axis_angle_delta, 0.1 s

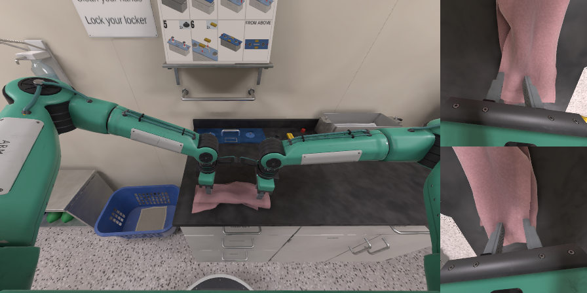R 451 -151 27, 1 0 -100, 99 -11 1, 34. L 472 41 29, 1 0 -100, -99 11 -1, 33. Base. Head 0 41. Camera 140 -1 537, 75 0 -66, 0 -100 0

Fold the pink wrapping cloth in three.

right position: 0.0 0.0 -0.1; rotation: 0.19 -0.98 0.11 0.1
left position: 0.0 0.1 -0.1
base: 0.0 0.0 0.0
